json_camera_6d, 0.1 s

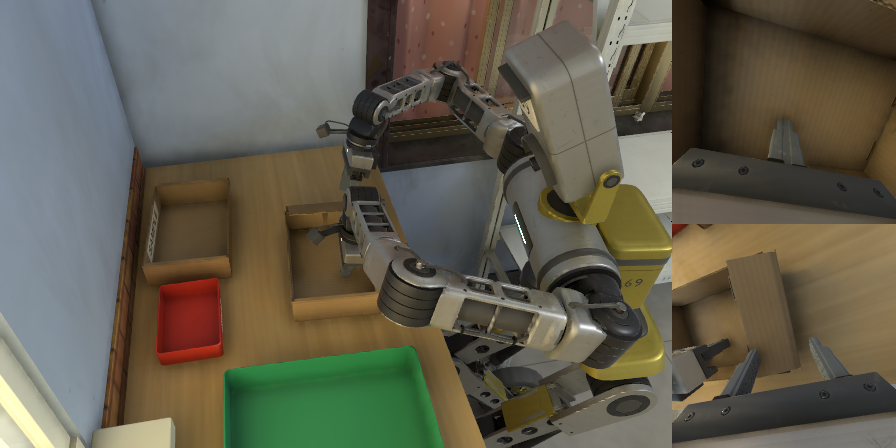R 24 -68 1303, -23 83 51, -10 -54 83, 68. L 21 100 1239, -13 67 73, -10 -74 67, 0. Base. Camera 940, -1 -73 -69
{"right": {"position": [0.024, -0.068, 1.303], "rotation": [-0.968, -0.140, -0.210, -0.102, -0.542, 0.834], "gripper": 0.068}, "left": {"position": [0.021, 0.100, 1.239], "rotation": [-0.986, -0.018, -0.165, -0.098, -0.739, 0.666], "gripper": 0.000}, "base": [0.000, 0.000, 0.000]}

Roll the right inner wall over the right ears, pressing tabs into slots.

{"right": {"position": [0.023, -0.063, 1.307], "rotation": [-0.969, -0.135, -0.208, -0.106, -0.530, 0.841], "gripper": 0.068}, "left": {"position": [0.021, 0.108, 1.249], "rotation": [-0.986, -0.016, -0.164, -0.098, -0.742, 0.663], "gripper": 0.000}, "base": [0.000, 0.000, 0.000]}
